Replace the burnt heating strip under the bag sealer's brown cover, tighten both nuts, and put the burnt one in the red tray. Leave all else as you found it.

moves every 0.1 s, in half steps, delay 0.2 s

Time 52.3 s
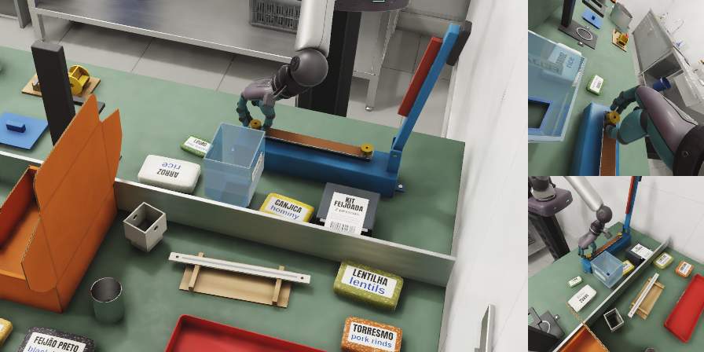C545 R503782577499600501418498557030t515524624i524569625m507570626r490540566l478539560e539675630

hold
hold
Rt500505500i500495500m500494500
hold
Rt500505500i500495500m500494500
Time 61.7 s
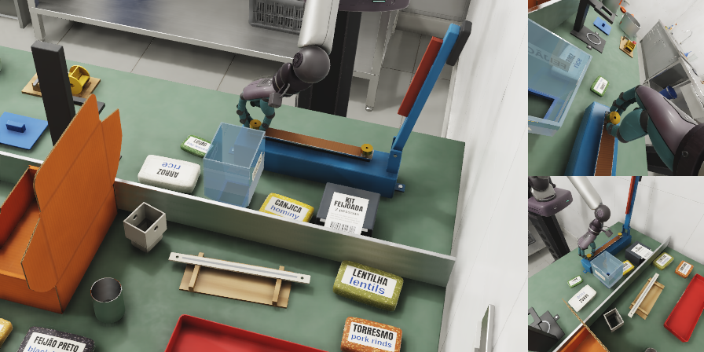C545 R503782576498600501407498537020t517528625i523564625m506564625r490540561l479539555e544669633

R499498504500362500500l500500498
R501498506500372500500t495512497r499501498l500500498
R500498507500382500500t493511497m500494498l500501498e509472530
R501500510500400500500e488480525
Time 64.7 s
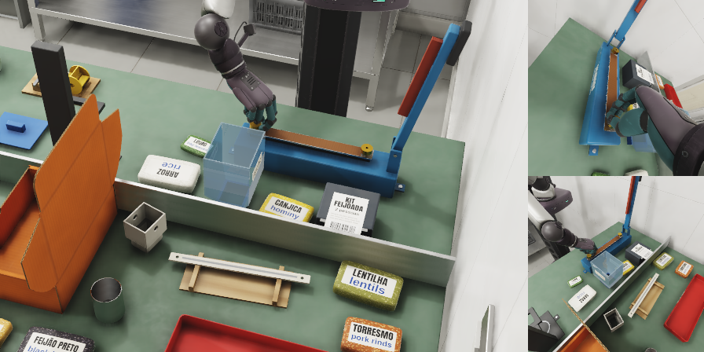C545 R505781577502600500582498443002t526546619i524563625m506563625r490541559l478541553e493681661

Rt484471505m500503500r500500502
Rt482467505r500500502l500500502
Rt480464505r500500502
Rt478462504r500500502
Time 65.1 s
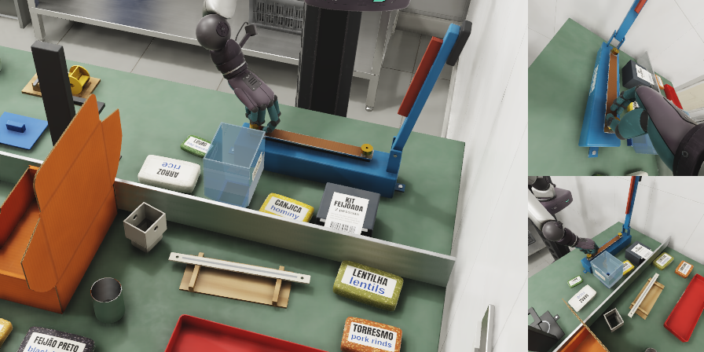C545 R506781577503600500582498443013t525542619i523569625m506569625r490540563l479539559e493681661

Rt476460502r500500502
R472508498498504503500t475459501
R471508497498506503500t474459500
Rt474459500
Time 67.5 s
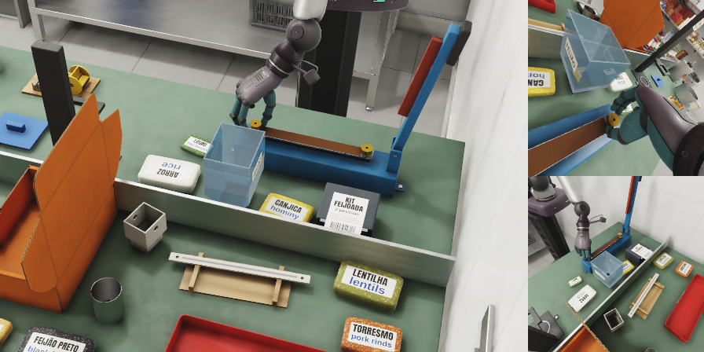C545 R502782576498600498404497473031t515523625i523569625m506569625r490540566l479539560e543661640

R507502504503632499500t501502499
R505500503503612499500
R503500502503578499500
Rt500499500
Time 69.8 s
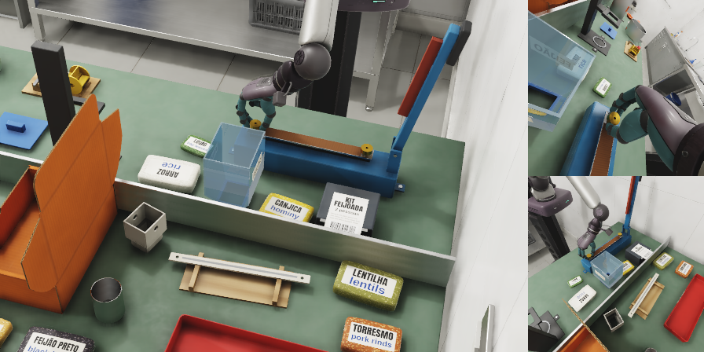C545 R503782576498600500404498527020t517528624i523562625m506563625r490540561l479540555e543669634

R502498504500360500500t496511497m500496498r500501497l500501498
R503500507500366500500i500499499l500501498
R501500510500380500500t494509497m500495498l500501498
R500502514501396498500t492508498i500499500r499501499e455482538
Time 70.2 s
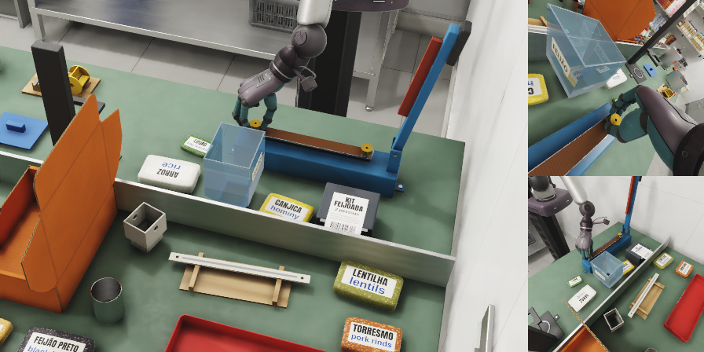C545 R503782575498600499410498457016t520530624i523560624m506563625r490541557l479541553e543660642

R499502516503412499500m500496499l500501499e413490547
R497502515503422499500t490506498i500499500r499502499e378498560
R493500514501420498500t489503499m500494498
R491498511500408500500t494503499
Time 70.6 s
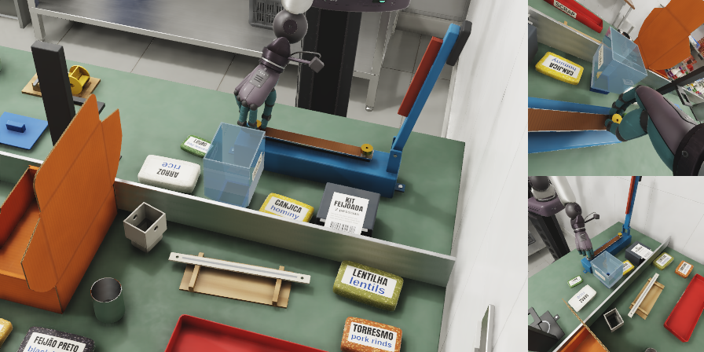C545 R504782576499600499443498418012t522535623i523559624m506565625r490542556l478542551e534658648

R491498506498392499500m500493498
R492498504497376501500
R491496503498366499500e363574564
R488496504497360501500e389580539
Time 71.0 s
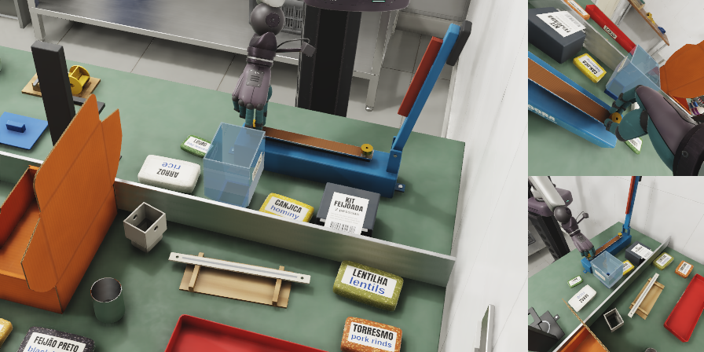C545 R504782576500600500491500400012t523535623i523560624m506565626r490543556l478542551e512662659

R486496503496358499500e415586508
R485496504496370499500
R483496503497392498500t492503499i500498500m500494498
R483492500498426499500
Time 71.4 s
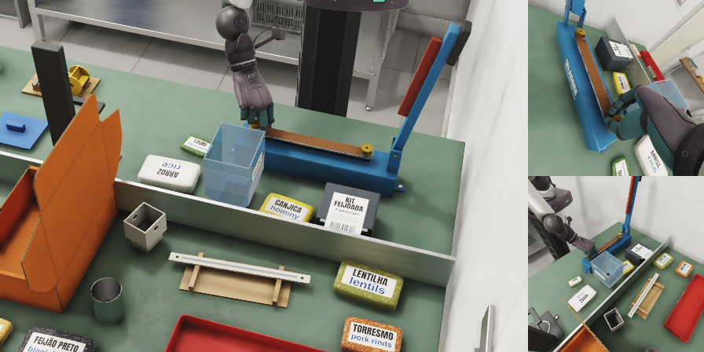C545 R505782577501600499559499420007t525538622i523559624m506562625r490543556l478542551e497674663

R484488499t491501500i500498500m500494498
R485486497t491501500i500498499
Rm499493498
Rt490501500i500498500
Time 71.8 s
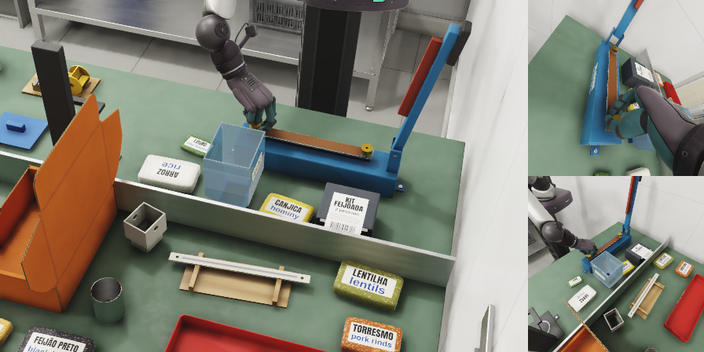C545 R505782578502600500582498442004t526541621i523556624m507562625r490543556l478542551e495680660

R489494495
hold
hold
Rt492503500m500491497
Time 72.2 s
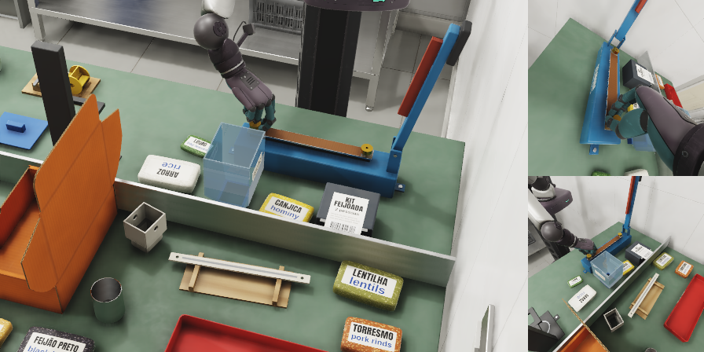C545 R504781578502600500582498443004t525540622i523555624m506563626r490543556l478542551e495679660

Rt492498500i500503500m500495497r500499502l500499501
Rt491489502i501510501m500503499r500499504l501499502
Rt490483502i501515501m500508499r501497507l501498507
Rt490485502i500513501m500508500r500498508
Rt494490500r500499505
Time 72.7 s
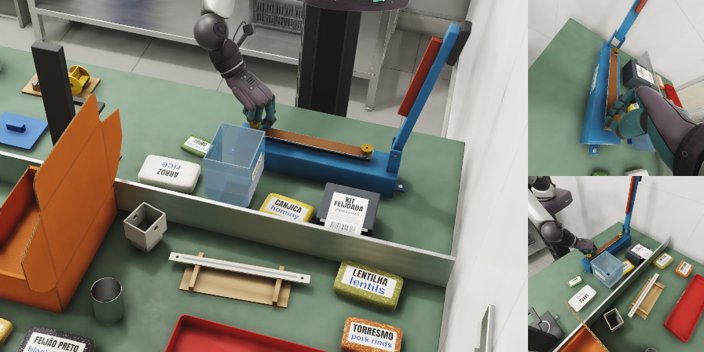C545 R504781577502600500582498443016t522533624i524561625m506566626r490542559l478541553e495679660

Rt499497500m500502500r500500502l500499502
Rr500500501l500500501
Rt501501500l500500501
hold
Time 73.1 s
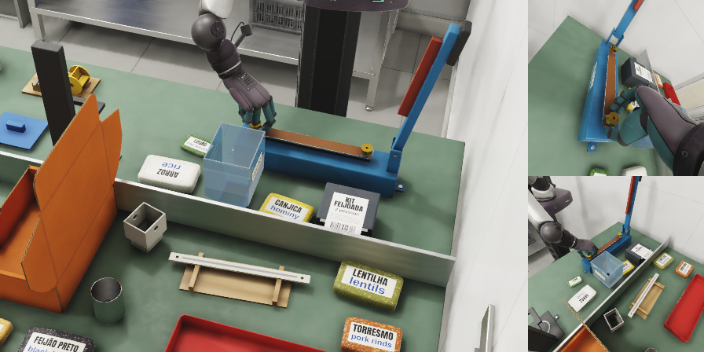C545 R503781577502600499582498443035t515522624i523571625m506572625r490540565l479539559e494680660

hold
R502502501
R502506501
R502508501
hold
R501502503
hold
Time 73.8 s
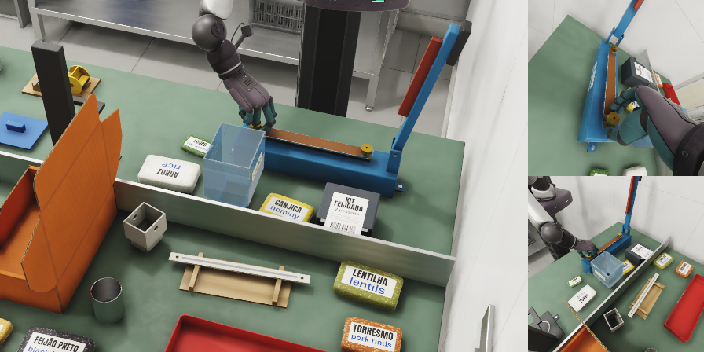C545 R503782577502600499582498443035t515522624i523571625m506572625r490540566l479539559e494680660

hold
hold
hold
R503498502
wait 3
Rt500505500i500495500m500495500
hold
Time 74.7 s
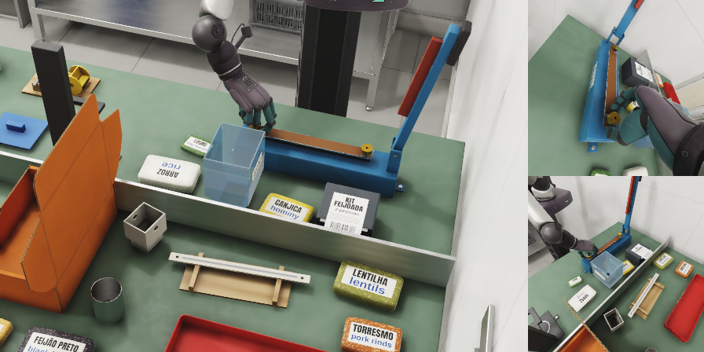C545 R503782577502600499582498442035t515522624i523571625m506572625r490540566l479539559e494680660

Ri500495500m500495500
Rt500504500i500495500m500495500
Rt500504500i500495500m500495500
Rt500504500i500495500m500494500
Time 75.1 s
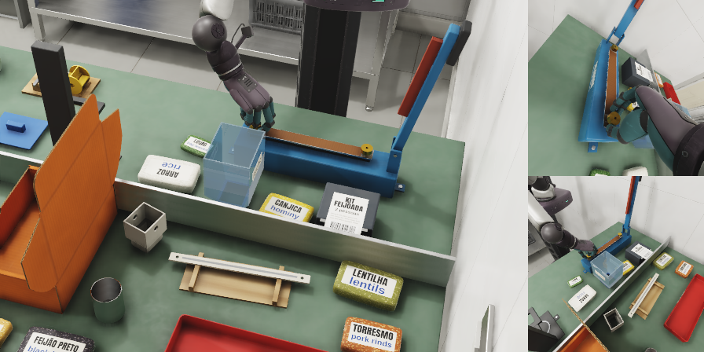C545 R503782577502600499582498442024t515527624i523565625m506566626r490540566l479539559e494680660

Rt500502499i500499499m500498499
Rt501508498i500497499m500496498r500501499l500500499
Rt501513496i499495498m500494497r500500497l501500497
Rt501515496i499494498m500493497
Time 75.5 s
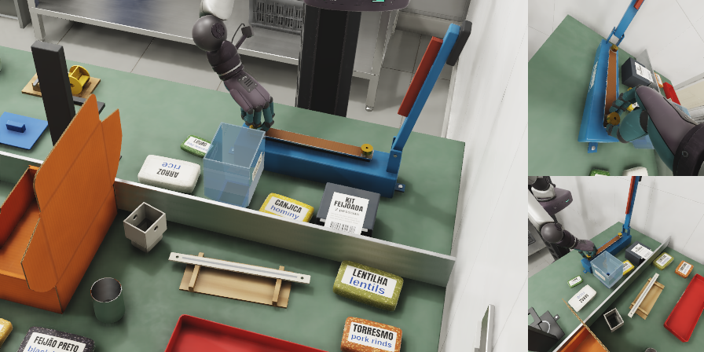C545 R503782577502600499582498443021t515528624i524563625m506564626r490540565l478539559e494680660

Ri499493498m500492497r500500497
Rr500500497l501500498
Rl500500498
Rm499492497r500500497l500500498
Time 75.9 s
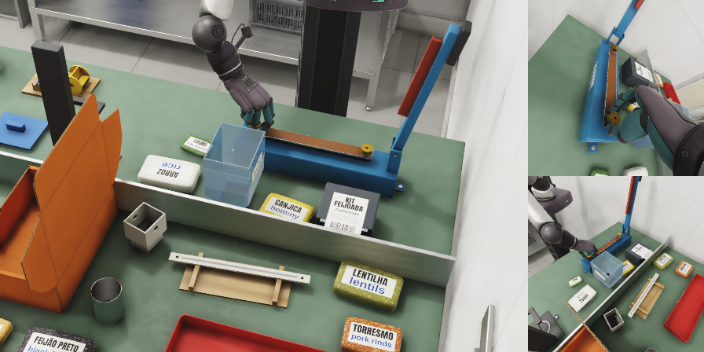C545 R503782577502600499582498442020t515529624i524563625m507564626r490540562l479539556e494680660

R501496503l500500498
R501492503t502514496r500501497l500501498
R502486501
hold
Rr500501499l500501498
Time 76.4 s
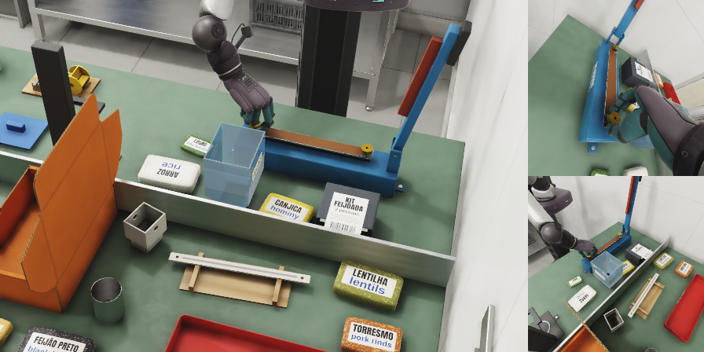C545 R503782577502600499582498443019t515529624i524563625m506564625r490540558l479540553e494680660

hold
hold
R501492503t501513496m500493497r499501499
R501486503t501511497i499495498l500501500
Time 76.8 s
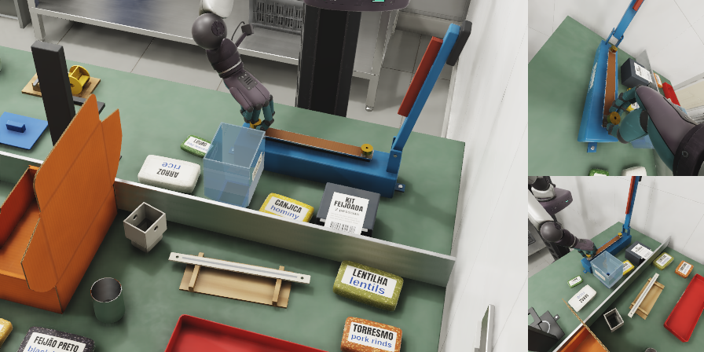C545 R503780577502600499582498442019t515529624i524563625m506564625r490541557l478541551e495679660

R501482503i499495499m500494498r500501499
R502480504t501510498r500501499
R503484502i499496499m500495498
R503488502t501509498
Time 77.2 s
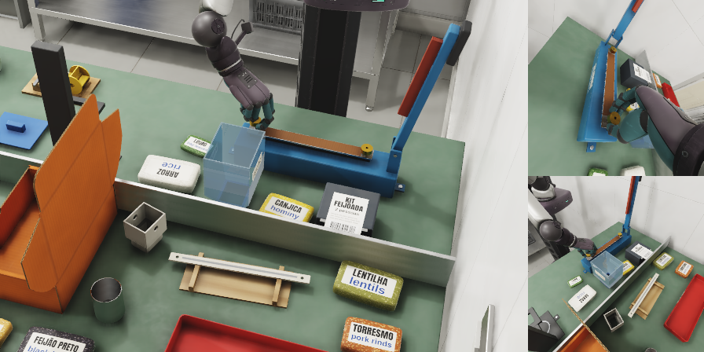C545 R503779577502600499582498442020t515529624i524563625m506564626r490542556l478542551e495678661

hold
hold
hold
R509490518492502504500t501509498
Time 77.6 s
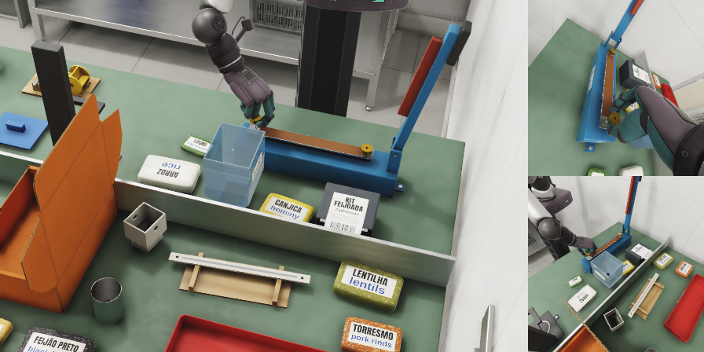C545 R503777577502600499582498442020t515528624i524563625m506564625r490543556l478542551e495677661

R520484535486504507500
R538484569476508510500
R555490597471510512500
R566504617472512510500
R570522622478514507500
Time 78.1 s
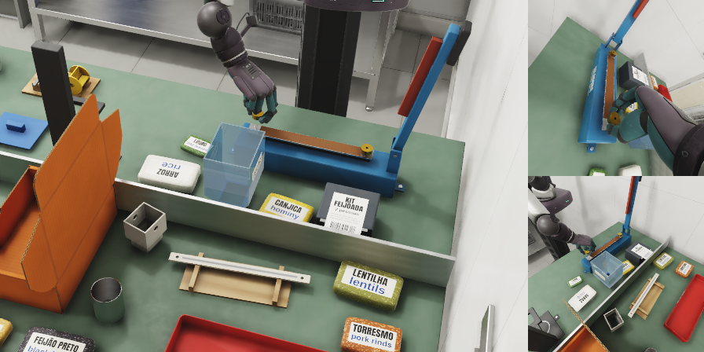C545 R506776582498600492580496441020t515528624i524563625m506564625r490543556l478542551e495671671

R557556601494514501500
R543590572509514494500
R525614541522514488500
R512620518529512486500
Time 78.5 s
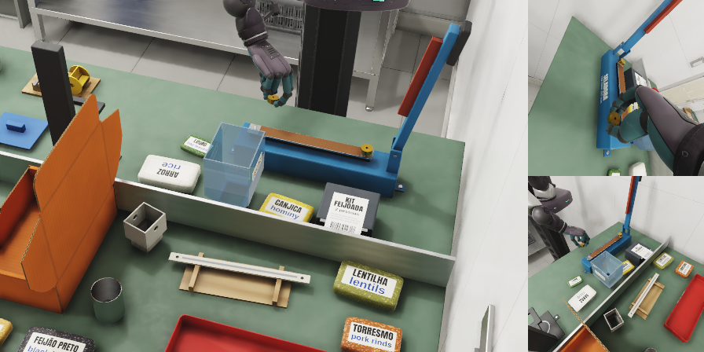C545 R515780598494598482576493436020t515528624i524563625m506564625r490543556l478542551e492670685

R504604505528510487500
R502580501520506492500
R502556501
R501540503
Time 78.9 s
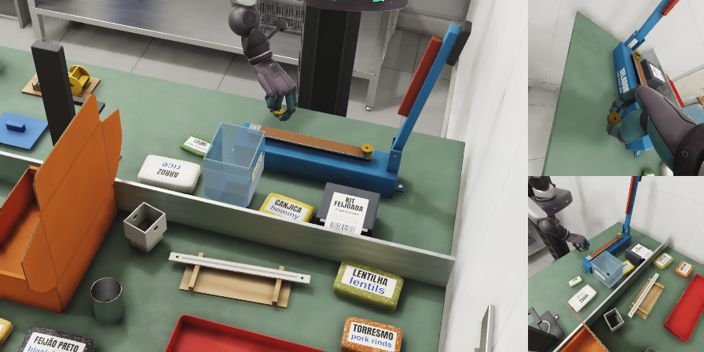C545 R517797602500600495572497430020t515528624i524563625m506564625r490543556l478542551e488679675

R502524501
hold
hold
hold
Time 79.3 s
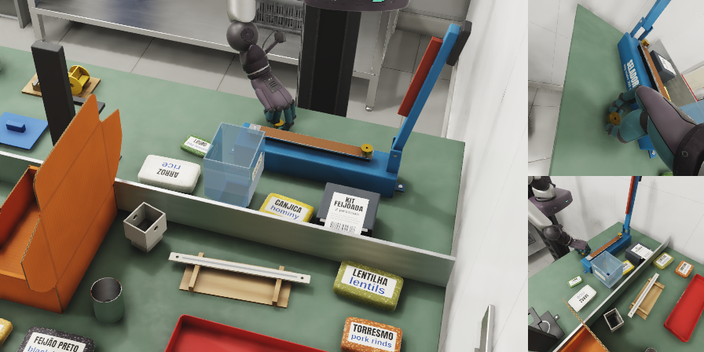C545 R517804602501600498571498430020t515528624i524563625m506564625r490543556l478542551e487683672

hold
Rt500507498i500497499m500497499
Rt500502500i500499500m500499500
Rt500499500i500501500m500501500
Rt500497500i500503500m500503500
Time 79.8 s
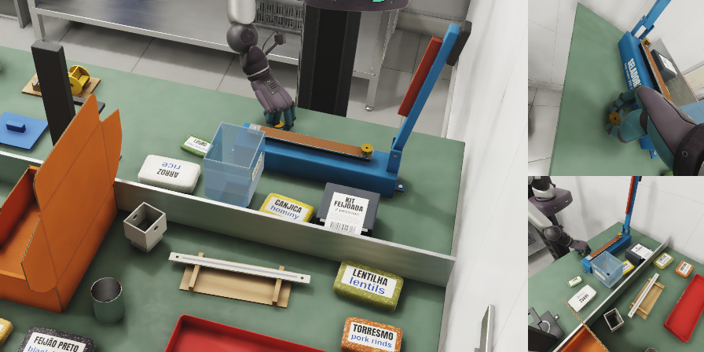C545 R517804602501600498571498430020t515528624i524563625m506564625r490543556l478542551e487683672

Rt500495500i500505500m500505500
Rt500493500i500508500m500508500r500498504l501498503
Rt500496500m500506500r500499504l501497504
Rr500498507l500499504
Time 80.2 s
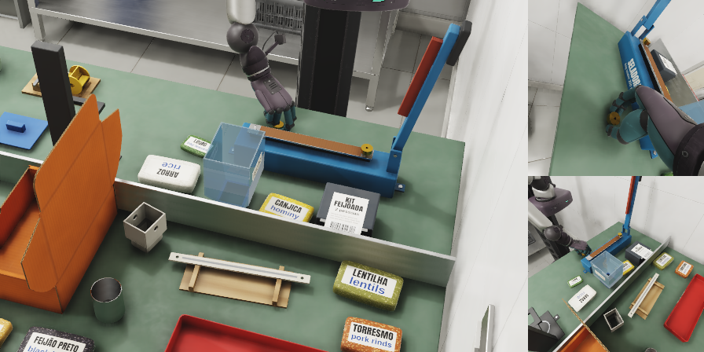C545 R517804602501600498571498430029t515524624i524567625m506568626r490543556l478542551e487683672

Rl500499502
Rr500499505l500500502
R501500503m500499500r500500502
R501502503r500500502l500500502
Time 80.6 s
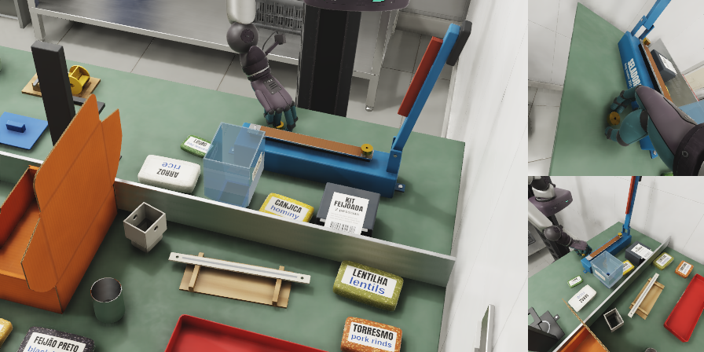C545 R517804602501600498571498430037t515521624i524572625m506573626r490540563l478540555e487683672

R501504503
Rl500500502
R502504501
hold
Rl501500501
Rt500501500
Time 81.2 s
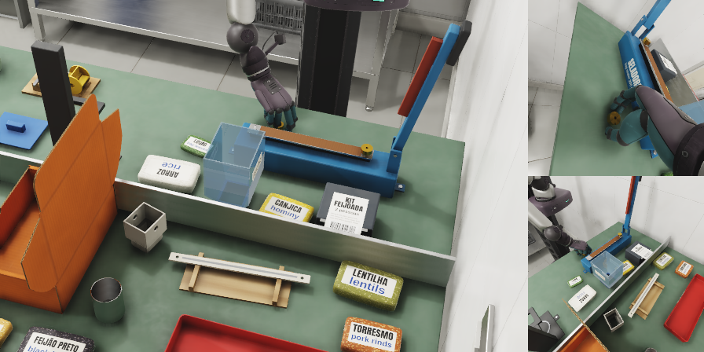C545 R517804602501600499571499430036t515521624i524572625m506572626r490540566l478540559e487683672

hold
R501500503t500498500i500502500m500502500
R502484504497500501500
R502462504494500501500
R502426504484500506500
R504396505474500509500
R506374506469500513500
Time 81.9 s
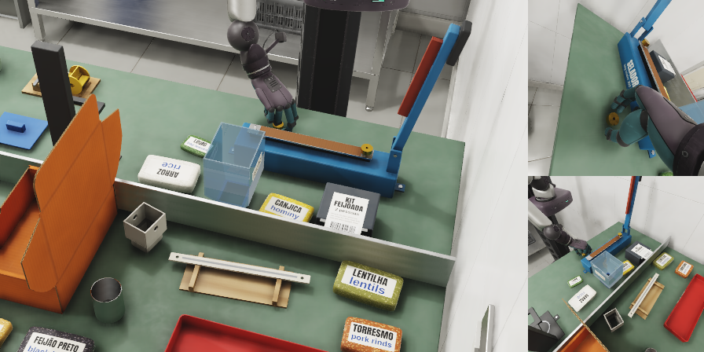C545 R517800602500600496571497430040t515519624i524574625m506574626r490540566l479540559e487680675

R509366504467500514500e528430601
R528374487469500510500
R550392466471500507500
R575426442477498502500
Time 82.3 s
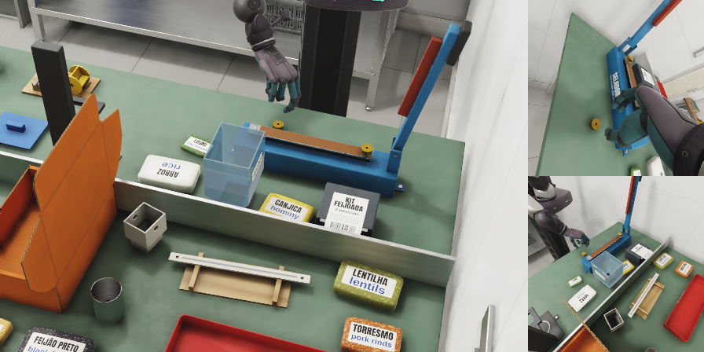C545 R518781601493598480571491430040t515519624i524574625m506574626r490540566l479540559e491670689

R592456424482498498500
R604480413490498493500
R607492408497500491500
R611496406507500490500
